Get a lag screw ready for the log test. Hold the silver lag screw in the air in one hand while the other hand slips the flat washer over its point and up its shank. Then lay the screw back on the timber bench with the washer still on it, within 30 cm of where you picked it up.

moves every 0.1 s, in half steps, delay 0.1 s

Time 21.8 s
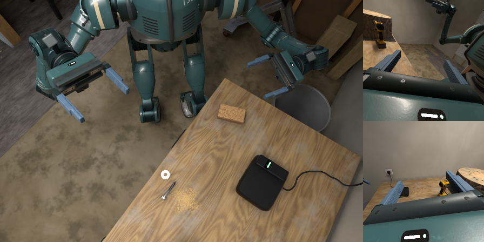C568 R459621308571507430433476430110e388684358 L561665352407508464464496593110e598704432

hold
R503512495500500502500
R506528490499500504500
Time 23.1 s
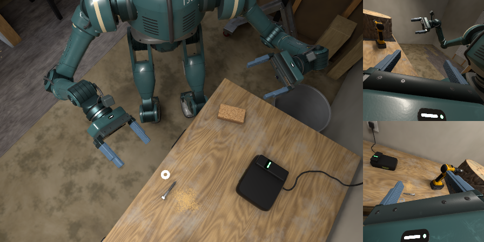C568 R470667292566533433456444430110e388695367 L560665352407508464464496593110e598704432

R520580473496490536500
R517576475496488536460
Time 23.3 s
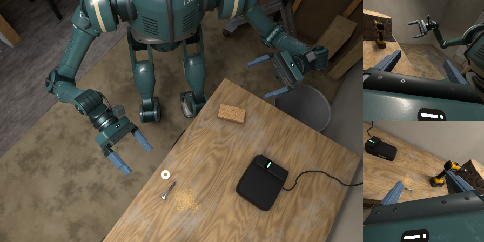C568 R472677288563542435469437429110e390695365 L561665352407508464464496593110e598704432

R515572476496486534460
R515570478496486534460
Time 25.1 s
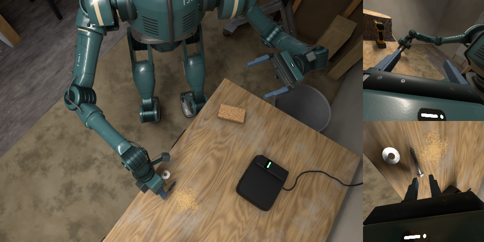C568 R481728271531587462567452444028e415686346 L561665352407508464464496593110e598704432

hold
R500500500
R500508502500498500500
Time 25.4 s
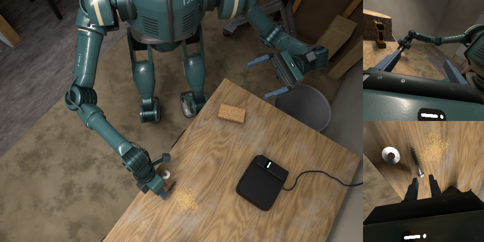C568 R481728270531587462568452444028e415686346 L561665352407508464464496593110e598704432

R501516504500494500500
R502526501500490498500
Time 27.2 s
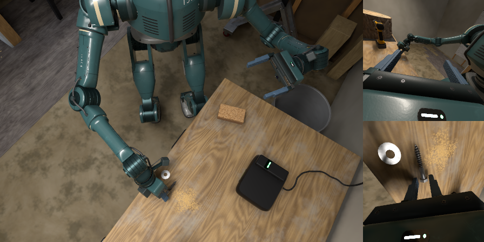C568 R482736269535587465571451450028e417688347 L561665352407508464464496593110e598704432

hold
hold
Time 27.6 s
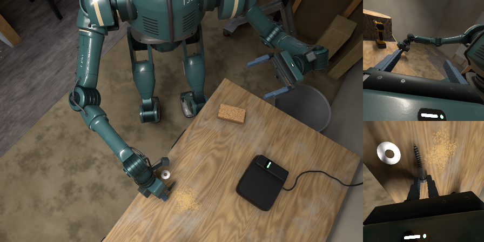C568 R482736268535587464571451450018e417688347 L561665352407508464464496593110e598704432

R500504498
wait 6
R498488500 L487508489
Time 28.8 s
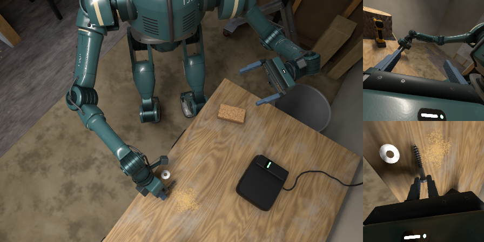C568 R481729270537586464564448443018e414687347 L551670345408511463462495593110e597705428

R495472505513524476500 L423544442506494490500
R497474505513526476500 L425544442506494490500
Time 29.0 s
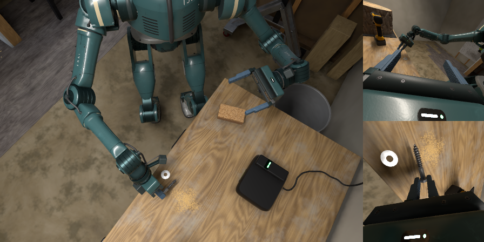C568 R481726270541584464554446435018e412687348 L543675338409515462461494592110e596706424

R497478505513526476500 L425546442507492488460
R495480503513524478500 L425548442509492486460
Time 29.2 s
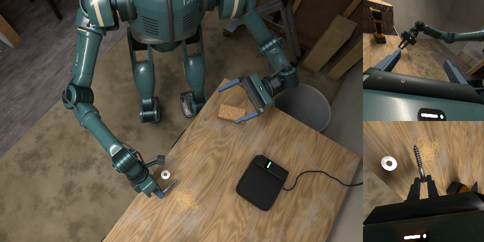C568 R481724271545582464542445428018e410688349 L535680332410520460458494591105e594706419

R495480503513522478500 L425548442509492486460e471510445
R497482505515522476500 L425548444509490486460e464512443
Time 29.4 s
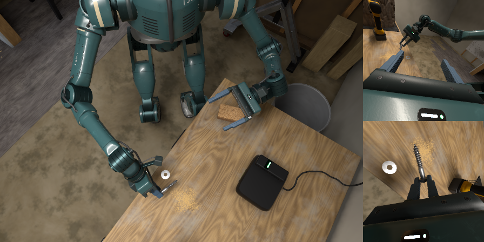C568 R480722271547580464535445424018e410689349 L529684328412525459456493590091e593707416

R495484503515524476500 L425550444509490486463
R493484504517524477500 L427552443510488483500
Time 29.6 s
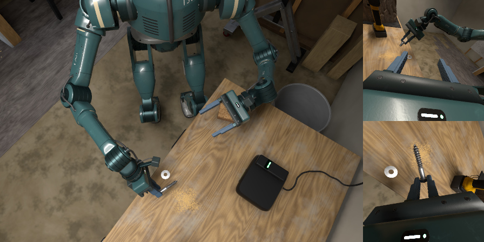C568 R480720272552578464523447418018e408690350 L521689322415530457453493588073e589708410

R493486504517522477500 L428554441512488481500
R493486504517520477500 L431556442512488481500
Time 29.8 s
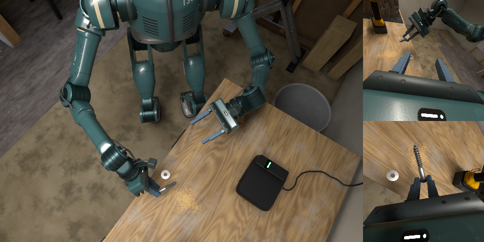C568 R479718272555575464509452413018e407691352 L511696314420539455448492585056e583708400

R493486504517520477500 L433558444513486478500
R491488504517520477500 L433562444513484476500
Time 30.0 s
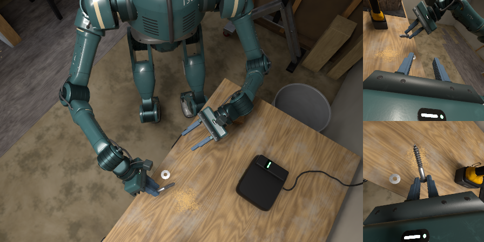C568 R478717272558573464501456410018e406692353 L506700310423545454445492583050e580708397

R488490503518520479500 L433564444513484476500
R490494502513514485500 L438568447514482474500e424494448
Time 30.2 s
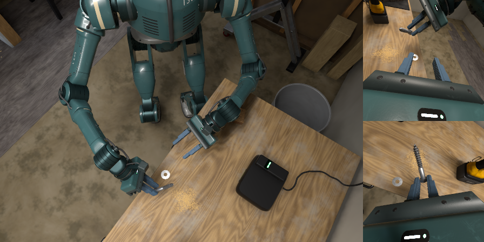C568 R477716273561570464491462408018e405693354 L499707304430553452440493580050e574707391

R494496501508508490500 L445568449514480474500
R497496503503504495500 L453566456514482474500
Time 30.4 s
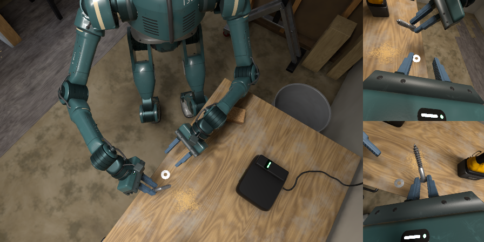C568 R477716273563569464485466407018e404694355 L492714298439562451435495575050e566707385

L463564464513484476500
R500500500 L478550474508486484500
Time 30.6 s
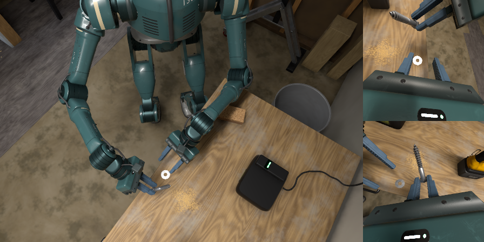C568 R476715273564568464483467407018e403694355 L487722293449571451429498570050e556704379

L489536486506490490500
L497520495503496495500
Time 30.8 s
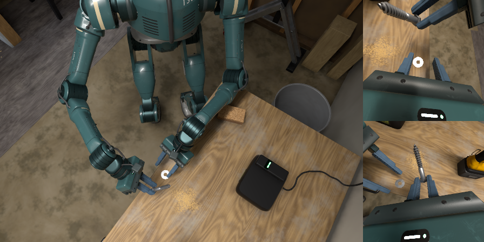C568 R476715273564568464483467407018e403694355 L486726291453573450427499568050e554704378

L499508496
L500502498
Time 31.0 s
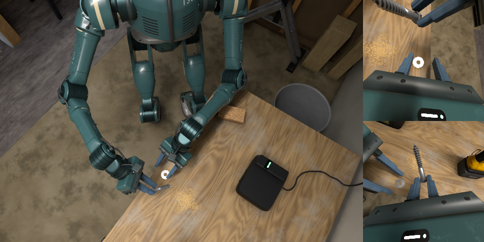C568 R476715273564568464483467407018e403694355 L485727291455574451426500567050e553703377

hold
hold
L502506500
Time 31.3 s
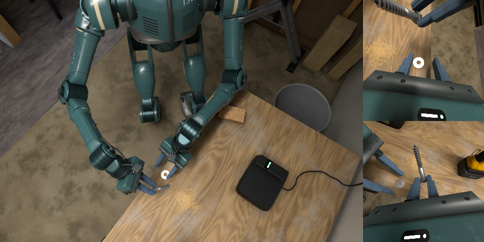C568 R476715273564568464483467407018e403694355 L485727291455574451426500567050e552703377

L505516497500498498500
L509528494
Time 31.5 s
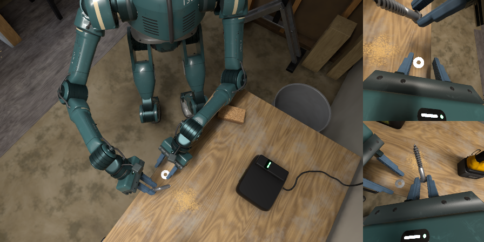C568 R476715273564568464483467407018e403694355 L486728291455574451426500567050e553704378

L506534492
L504534493
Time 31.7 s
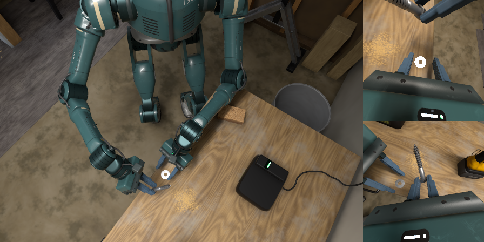C568 R476715273564568464483467407018e403694355 L486731290456575450425500567050e552704378

L501528496
L498518499
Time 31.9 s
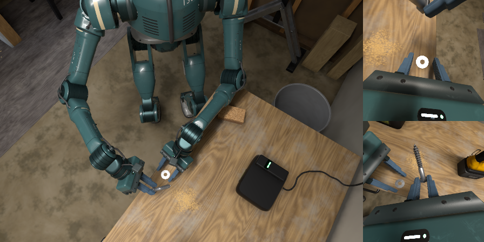C568 R476715273564568464483467407018e403694355 L487735289456575450425500567050e552704378

L498512499
hold
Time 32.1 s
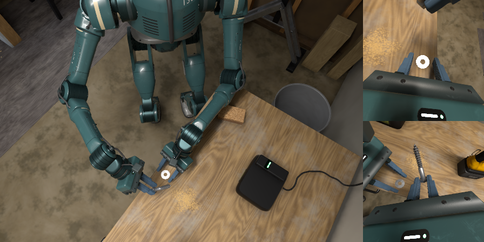C568 R476715273564568464483467407018e403694355 L487737289456575450425500567050e552705379

hold
hold
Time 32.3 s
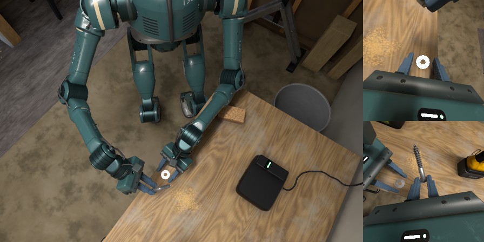C568 R476715273564568464483467407018e403694355 L486737289456575450426500567050e552705379

L500500500
L500504500
L500506500
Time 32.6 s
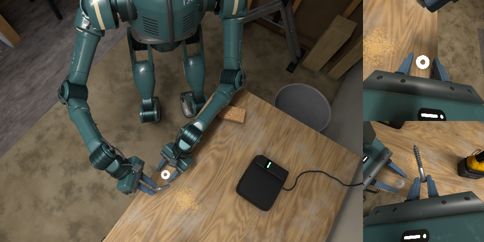C568 R476715273564568464483467407018e403694355 L487737289456575450425500567050e551705379

L498506500
L498506499
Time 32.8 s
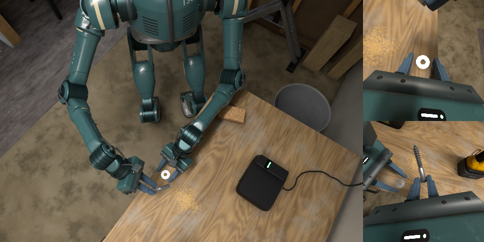C568 R476715273564568464483467407018e403694355 L486738289456574450426500567050e551705379

hold
L500506498500500500479
hold
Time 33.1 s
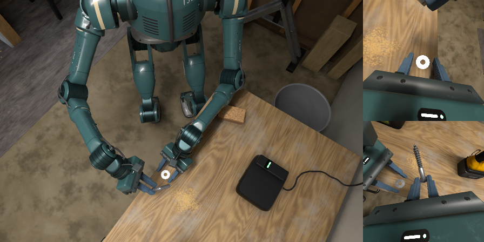C568 R476715273564568464483467407018e403694355 L486738289455574450426500567047e551705379

hold
hold
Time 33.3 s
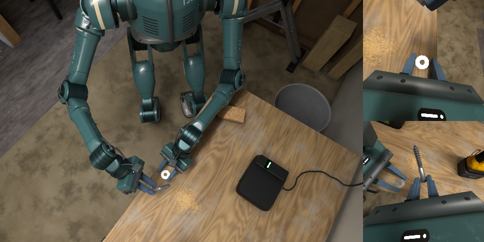C568 R476715273564568464483467407018e403694355 L486738289455574450426500567034e551705379

hold
hold
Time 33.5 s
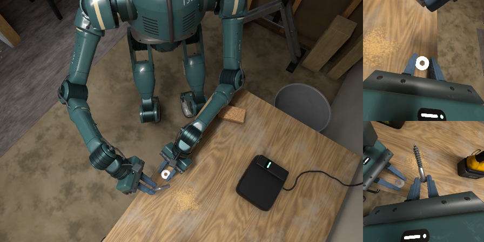C568 R476715273564568464483467407018e403694355 L486738289455574450426500567032e551705379

L502508500
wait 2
R499504504 L505490503
R496510511501502498500 L509470502
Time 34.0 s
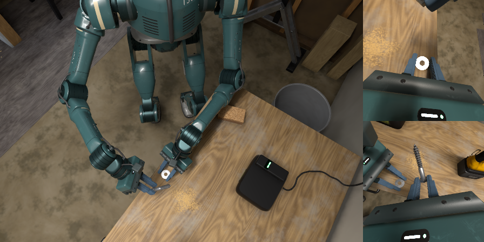C568 R476715273564568464483467407018e403694356 L486738289455574450426500567032e552705379

R492516518 L516434498
R489518525501504496500 L523410494503498503500
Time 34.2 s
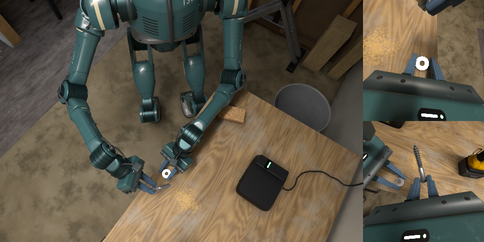C568 R476717275564568464482468407018e402695357 L487734289456574450425500567032e553703378

R488522527501506496500 L529402491503496505500
R488522529501506494500 L530404489504494507500
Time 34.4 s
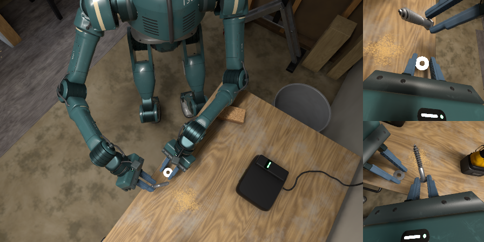C568 R475718277564568464481468407018e401696359 L489726288455574450425499566032e555702376

R488522527503506493500 L534404486502494510500
R490522527502508491500e486522536 L535404483503494512500e513468478
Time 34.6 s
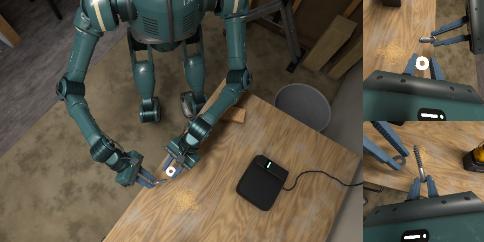C568 R474721280565566462478469408018e398698362 L492716287454574450424497565032e557699374

R493518524502510491500 L535404482505492513500e509466477
R493516522502510491500 L534406480506492515500e506462474
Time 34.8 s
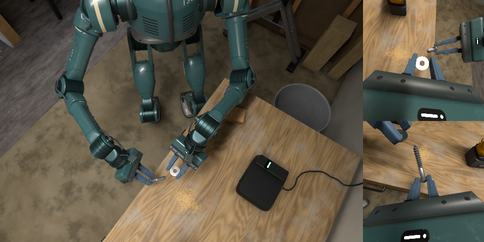C568 R473723283566565461475470408018e396700366 L496705286452572450423493563032e559696372

R494510518504508491500 L536406477506490515500e508460473
R497506513504508489500 L534408478508490519500e506458474
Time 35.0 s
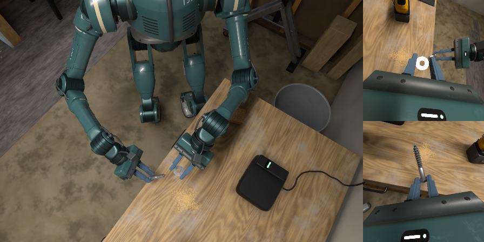C568 R472725285566563459471472409018e395702369 L500695284450571450421487560032e560692369

R500504510504510489500 L528416479509488522500e501462477
R502500508502510489500 L520434481512486526500
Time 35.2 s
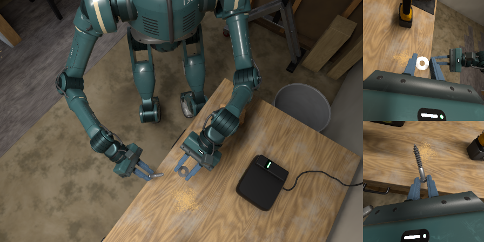C568 R472726287567561458467474409018e394703371 L503685281447569450420480557032e560687366

R501496506502508489500 L498476490513484528500
R505492503502508489500 L477520499512486526500
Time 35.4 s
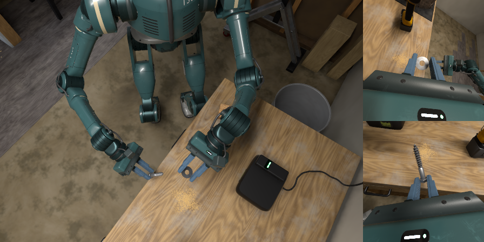C568 R472726288568559456463476410018e393704373 L506678279443566450420470552032e560684365

R506488501504508491500 L459558508509488522500
R508484498504508489500 L451574512508492517500
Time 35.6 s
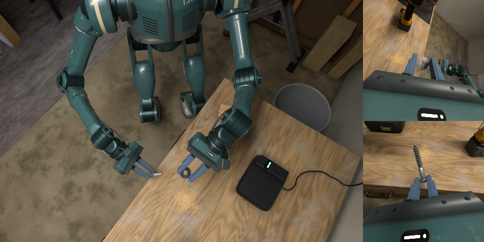C568 R473725288569556454459479411018e394705375 L503681279439562450421458544032e557689367

R510480498502508489500 L452578513505494511500
R512480499502508491500 L458570512504496507500
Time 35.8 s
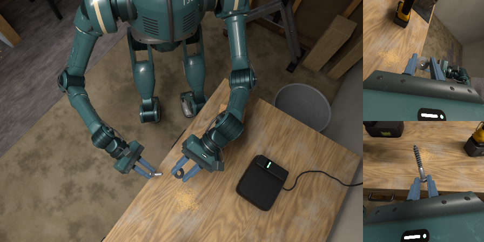C568 R473723288570554453455482412018e394706375 L497689280437559450422453541032e555694370

R512482497 L469552509
R507486496501502498500 L479534507501500504500
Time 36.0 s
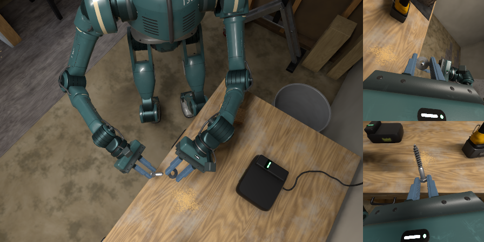C568 R475721288570552452452484414018e395706375 L493696282437559450423450539032e553697372

L490518502500500502500
R502496500500500498500
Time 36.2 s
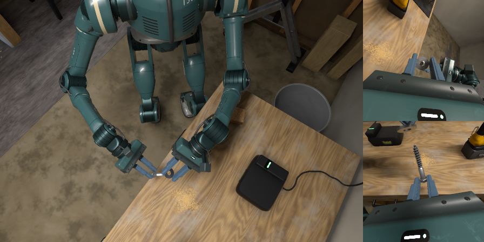C568 R476720288570552452452485414018e395706374 L491699282436558450423449539032e553699373

L500500500
hold
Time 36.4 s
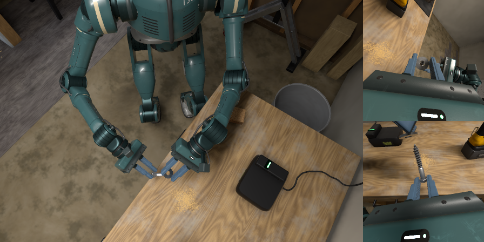C568 R476719287570552451452485414018e395706374 L491700282436558450423449539032e553699373

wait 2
L496502499
L491504496e485502499
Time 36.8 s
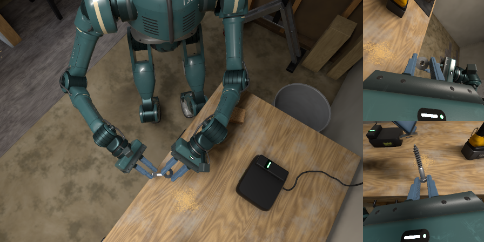C568 R476719287571552451452485414018e395706374 L491699282436558450423450539032e553699373

L486506495
L487508497
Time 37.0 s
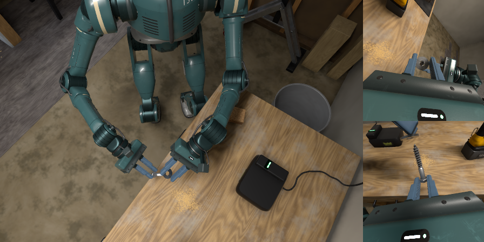C568 R476719287571552451452485414018e395706374 L490700282436558450423450539032e551699373

L492508500
L494508501
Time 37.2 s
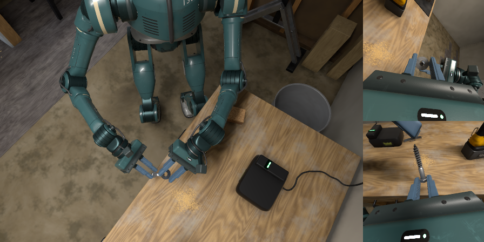C568 R476719287571552451452485414018e395706374 L489701281436558450423450539032e550699373

L494510501
L492512502
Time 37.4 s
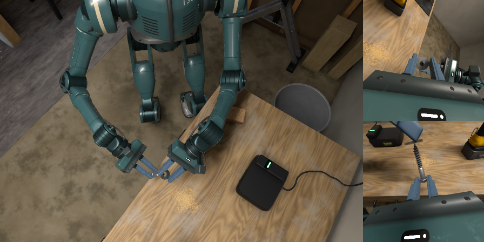C568 R476719287571552451452485414018e395706374 L488702282436558450423450539032e550699373

L490514502
L488518503
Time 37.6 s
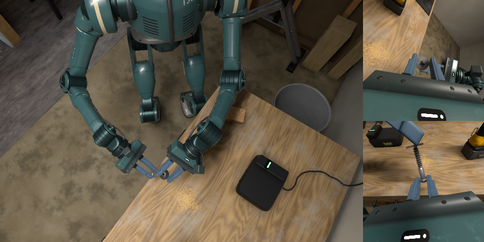C568 R476719287571552451452485414018e395706374 L488703282436558450423450539032e549700373

L489522505
L487524505
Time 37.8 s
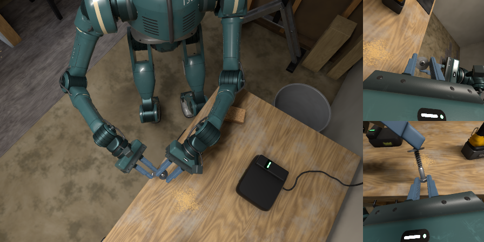C568 R476719287570552451452485414018e395706374 L486705282436558450423450539032e549700374

L485526506
L482528504
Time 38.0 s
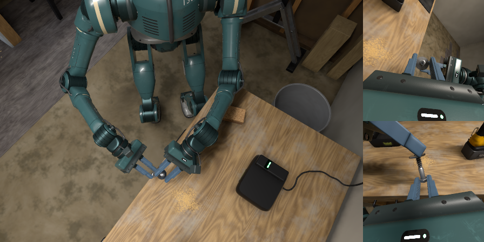C568 R476719287571552451452485414018e395706374 L485708283436558450423450539032e548702375

L484528504
L485526506
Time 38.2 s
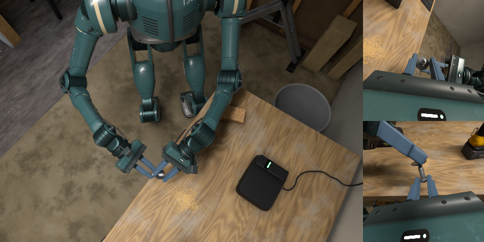C568 R476719287571552451452485414018e395706374 L483710283436558450423450539032e547702376

L489520505
L492514502
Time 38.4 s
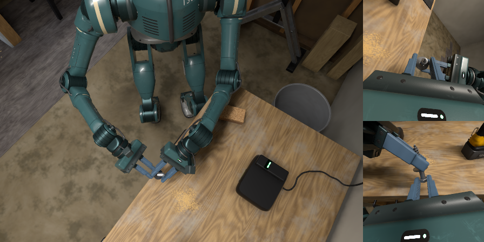C568 R476719287571552452452485414018e395706374 L482713283436558450423450539032e546703376

L494508501
hold
